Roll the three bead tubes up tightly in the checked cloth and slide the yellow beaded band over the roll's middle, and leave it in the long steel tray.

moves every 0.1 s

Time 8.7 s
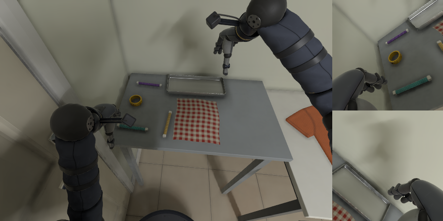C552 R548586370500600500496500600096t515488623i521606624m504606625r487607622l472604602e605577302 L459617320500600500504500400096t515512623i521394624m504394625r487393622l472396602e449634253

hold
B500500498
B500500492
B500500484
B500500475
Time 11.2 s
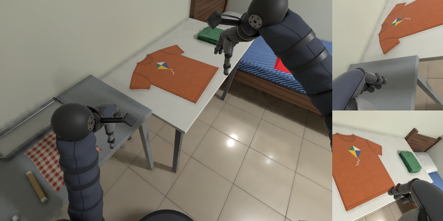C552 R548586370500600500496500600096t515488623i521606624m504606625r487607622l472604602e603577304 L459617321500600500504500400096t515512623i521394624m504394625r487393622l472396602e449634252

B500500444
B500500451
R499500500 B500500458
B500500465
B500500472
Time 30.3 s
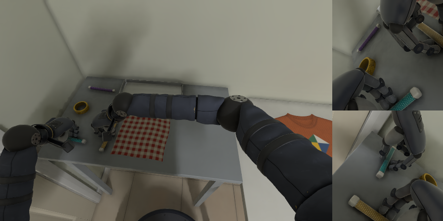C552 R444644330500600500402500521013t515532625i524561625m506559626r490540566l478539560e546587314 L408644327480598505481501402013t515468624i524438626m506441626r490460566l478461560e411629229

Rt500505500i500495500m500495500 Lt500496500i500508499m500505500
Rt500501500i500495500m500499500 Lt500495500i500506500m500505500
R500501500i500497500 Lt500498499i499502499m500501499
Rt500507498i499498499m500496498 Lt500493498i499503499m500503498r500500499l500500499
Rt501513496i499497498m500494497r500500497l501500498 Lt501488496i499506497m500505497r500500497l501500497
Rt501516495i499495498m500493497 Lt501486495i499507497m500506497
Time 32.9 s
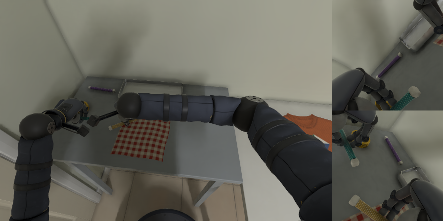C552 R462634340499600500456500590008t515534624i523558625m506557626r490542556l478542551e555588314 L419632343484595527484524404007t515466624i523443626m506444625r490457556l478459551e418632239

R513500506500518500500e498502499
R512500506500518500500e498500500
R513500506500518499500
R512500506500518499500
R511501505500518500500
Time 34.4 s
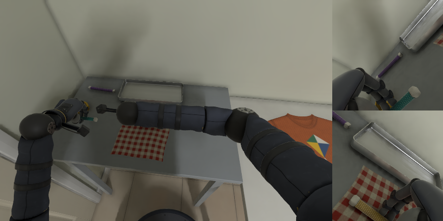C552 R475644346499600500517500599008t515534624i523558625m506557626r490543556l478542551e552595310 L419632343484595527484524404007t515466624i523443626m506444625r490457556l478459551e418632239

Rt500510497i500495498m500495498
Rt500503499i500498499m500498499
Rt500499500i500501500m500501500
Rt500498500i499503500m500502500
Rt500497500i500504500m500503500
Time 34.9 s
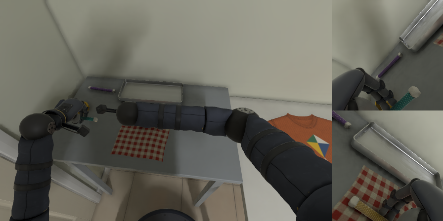C552 R475644346499600500517500599012t515532625i523559625m506559626r490543556l478542551e552595310 L419632343484595527484524404007t515466624i523443626m506444625r490457556l478459551e418632239

Rt500496500i500505500m500504500
Rt500496500i500505500m500506500r500498503l501498502
Ri500503500r500499503l500499503
Rt501499500r500498506l501498505
Rr500500504l500499503
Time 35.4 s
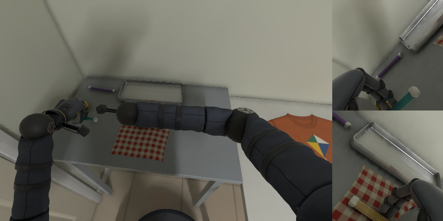C552 R475644346499600500517500599022t515528625i523565625m506565626r490541560l478541554e552595310 L419632343484595527484524404007t515466624i523443626m506444625r490457556l478459551e418632239

Rr500499503l501498503
Rr500500502l501499503
Rr500500502
Rr500500502l500500502
Rr500500502
R500499500t500496500i501504500m500504500l500500501
R500492500t500494500i501506500m500506500
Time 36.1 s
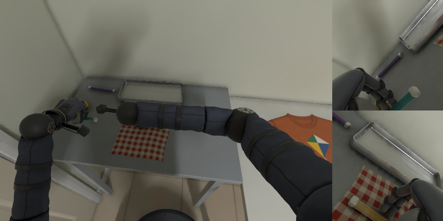C552 R475644346499600500517500599026t515526625i524567625m506568626r490541565l479539559e552595310 L419632343484595527484524404007t515466624i523443626m506444625r490457556l478459551e418632239

R502484499t500495500i500505500r500499501
R513479492500497500500
R524479484500494500500
R535485477500491500500e542496501 Lt502487496i500506498
R542493472500489499500e550497497 L503500499
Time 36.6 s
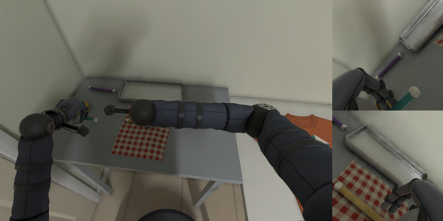C552 R487634338499600501506499600034t515522625i523571625m506572626r490540566l479539559e564592311 L419632343484595527484524404007t516466624i524443626m507444625r490457556l478459551e418631239

R544498471499488499500e553498491 L513500499501500500500
R544499470499488500500e554496487 L526500498503500500500
R545499470499488500500e554494483 L538500497505500500500
R545498470500489499500e553491479 L547501496506500499500e520505490
R544498470500489499500e553488475 L550501496506500499500e511502490
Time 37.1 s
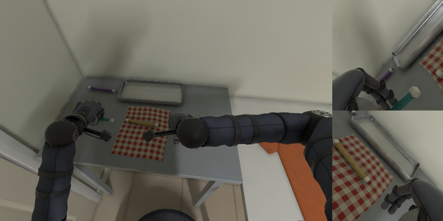C552 R511633322499600501484499599034t515522625i523571625m506572626r490540566l479539559e593590304 L437632342484593534485532406007t516466624i525443626m507444625r490457556l478459551e427634236

R541498471499489500500e552486471 L549501496506500499500e503501494
R533498477499491500500e543486473 L549501496506500499500e504501497
R524499483499493500500 L550501496506500499500e505501500
R513500491 L550501496506500498500e503501505
L548504496506501498500e502500508
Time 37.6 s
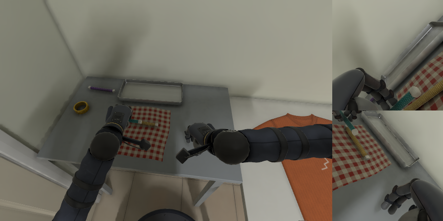C552 R525632313499600500472500596034t515522625i523571625m506572626r490540566l479539559e613583292 L465633341486589544486543411007t516466624i525443626m507444625r490457556l478459551e429635236

R499500501500500499500 L541514497505501499500e501500505
R499500501 L532523498504500499500e502500500
L518522498e501500497
L506515499
L500507499
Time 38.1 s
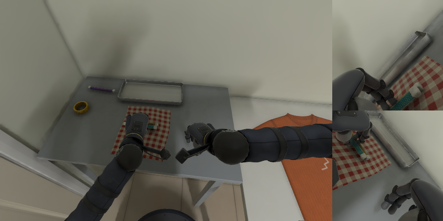C552 R525632313500600500472500596034t515522625i523571625m506572626r490540566l479539559e613584292 L477642340487586548486547413007t516466624i525443626m507444625r490457556l478459551e430635236

hold
L499500500
hold
Lt501490497i499504499m499505497
L500500500t500497499i500501499m500502499
Lt500501500i500499500m500499500
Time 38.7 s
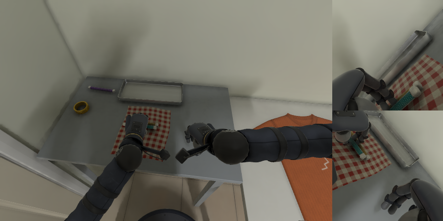C552 R525633313500600500472500596034t515522625i523571625m506572626r490540566l479539559e613584292 L477642340487587548486547413008t516466624i525442626m506444625r490457556l478459551e430635235

Lt500502500i500498500m500498500
Lt500503500i500497500m500496500
Lt500504500i500496500m500495500
Lt500502500i500495500m500494500r500502504l500500503
Li499497500r500501504l500501503
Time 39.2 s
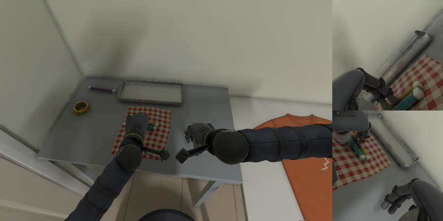C552 R525632313500600500472500596034t515522625i523571625m506572626r490540566l479539559e613584292 L477642340487587548486547413017t516470624i525438626m506438625r490458557l478459551e430635235

Lr500502507l501502506
Lt499500500l500501504
Lr500500504l500500503
Lr500500502l500500502
Lr500500502
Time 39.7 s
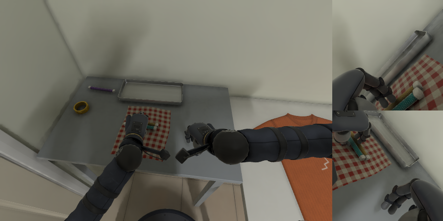C552 R525632313500600500472500596034t515522625i523571625m506572626r490540566l479539559e613584292 L477642340487587548486547413019t515470624i524436626m506436625r490459565l478460558e430635235

hold
Lr500500501l500500501
L500499499
L501493496
L500487495l501501501
L491483503497500500500
L480483515494501499500
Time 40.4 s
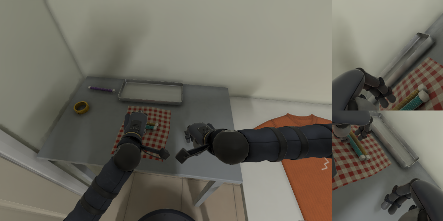C552 R525632313500600500472500596034t515522625i523571625m506572626r490540566l479539559e613584292 L475637339487587547486545412019t515470624i524436625m506436625r490459566l479461560e430635237

L470489528492501498500
L464497536491501498500
L462499539491501498500
L462499540491501498500
L462500540491501497500
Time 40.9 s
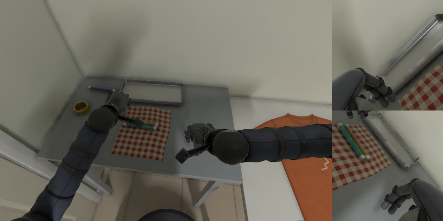C552 R525632313500600500472500596034t515522625i523571625m506572626r490540566l479539559e613584292 L457635358491594532485531406019t515470624i524436625m506436625r490459566l479461560e419629256

L462500540491501497500
L463500539491501498500
L463500539491501498500
L462500539491501498500
L462500540491500498500
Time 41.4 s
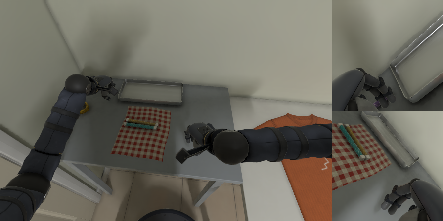C552 R525632313500600500472500596034t515522625i523571625m506572626r490540566l479539559e613584292 L436636379496599514484514402019t515470624i524436625m506436625r490459566l479461560e412616276

L463500540492500498500
L464500538492501498500
L471500531493501498500
L480500522496501499500
L490501511498500500500
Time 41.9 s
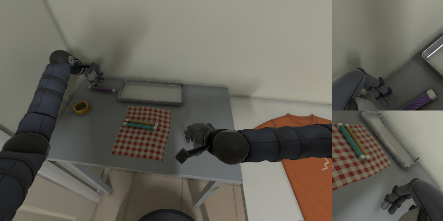C552 R525633313500600500472500596034t515522625i523571625m506572626r490540566l479539559e613584292 L419636396501600500483500401019t515470624i524436625m506436625r490459566l479461560e413599294

hold
hold
hold
L503504498500501500500t500504500i500496500m500496500
L506509497t500507500i500492500m500492500
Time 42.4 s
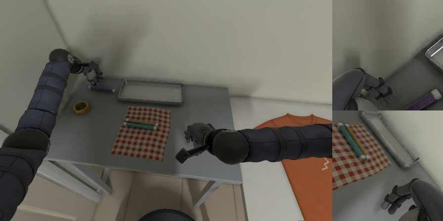C552 R525632313500600500472500596034t515522625i523571625m506572626r490540566l479539559e613584292 L419636397500600499483500401020t515471624i524435625m506435625r490459566l479461560e413599295

L508515496500501500500i500493500m500493500
L507517497501502500500
L504515498
L501511499500500500500
L500506500
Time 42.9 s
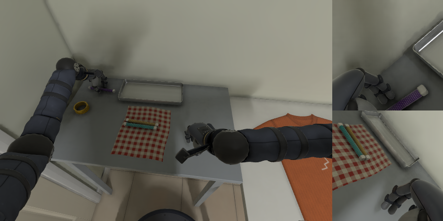C552 R525632313500600500472500596034t515522625i523571625m506572626r490540566l479539559e613584292 L421644396500600500481500402033t515477624i524429626m506429625r490459566l479461560e415602293

hold
Lt501501500
hold
Lt501495500i500504500m500504500
Li500505500m500505500
Lt500495500i500505500m500505500
Lt500495500i500506500m500505500
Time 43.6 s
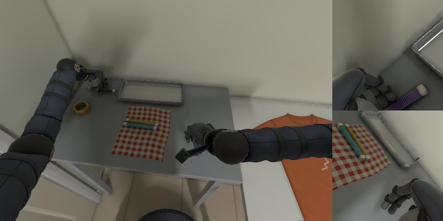C552 R525632313500600500472500596034t515522625i523571625m506572626r490540566l479539559e613584292 L421644396500600500481500402026t515474624i524433625m506433625r490459566l479461560e415602294

Lt500495500i500505500m500505500
Lt500495500i500506500m500505500
Lt500494500i500506500m500505500
Lt500494500i500506500m500505500
Lt500493500i500506500m500505500
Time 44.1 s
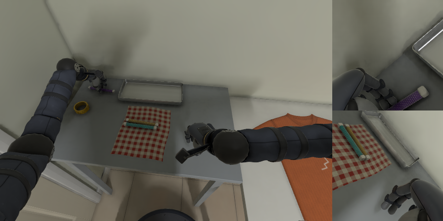C552 R525632313500600500472500596034t515522625i523571625m506572626r490540566l479539559e613584292 L421644396500600500481500402013t515470625i524442626m506441625r490459566l479461560e415602294

Lt500492499i500506500m500505500
Lt500497499i500501500m500503500
Lt500491497i499503498m500502498l500500499
Lt501486495i498505497m499504497r500500497l500500498
Lt502482494i498507497m499505497l501500497
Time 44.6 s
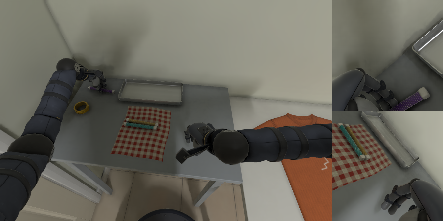C552 R525632313500600500472500596034t515522625i523571625m506572626r490540566l479539559e613584292 L421644396500600500481500402009t515468625i524444625m506443625r490459565l479461559e415602294

Lt502484495r500500497
Lm500506497r500500497l501500497
hold
Lr499500497l500500498
Lr499500497l500500498
